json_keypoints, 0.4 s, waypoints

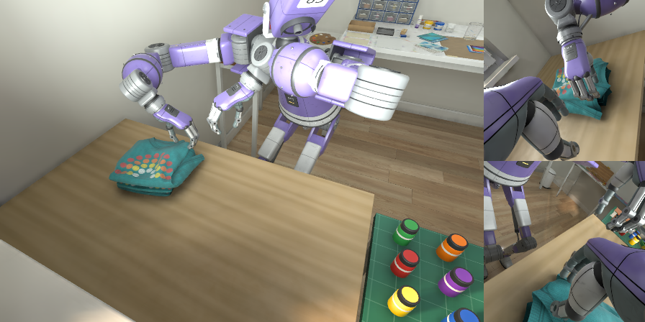R 457 -165 853, 0 0 -100, -47 88 0, 39, tips 15 20 124, 21 74 125, 4 74 125, -12 74 122. L 396 -29 938, 7 -5 -100, -85 52 -8, 44, tips 15 -17 125, 21 -76 125, 4 -76 125, -12 -77 122. Base. Camera 897 420 1404, -58 -45 -67, -61 79 -1
{"right": {"points": [456.9, -165.7, 973.0, 470.5, -191.3, 852.9, 442.9, -139.3, 853.1], "thumb": [15.3, 19.9, 123.8], "index": [20.5, 73.9, 125.1], "middle": [4.3, 73.8, 125.2], "ring": [-12.5, 74.2, 121.7]}, "left": {"points": [387.5, -23.6, 1057.3, 368.9, -12.5, 935.0, 423.2, -45.9, 940.4], "thumb": [15.0, -17.3, 124.5], "index": [20.8, -76.1, 125.1], "middle": [4.0, -76.4, 125.3], "ring": [-12.3, -76.7, 121.8]}, "base": [0.0, 0.0, 0.000]}

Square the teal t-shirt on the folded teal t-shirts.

{"right": {"points": [451.5, -160.2, 967.7, 465.5, -186.3, 847.7, 437.4, -134.2, 847.7], "thumb": [15.5, 19.8, 123.9], "index": [20.5, 74.0, 125.1], "middle": [4.3, 73.1, 125.2], "ring": [-12.5, 73.8, 121.7]}, "left": {"points": [387.5, -23.6, 1057.3, 369.0, -12.6, 935.0, 423.1, -45.8, 940.4], "thumb": [14.9, -17.6, 124.5], "middle": [3.9, -76.1, 125.7], "ring": [-12.2, -76.3, 121.7]}, "base": [0.1, 0.2, 0.000]}
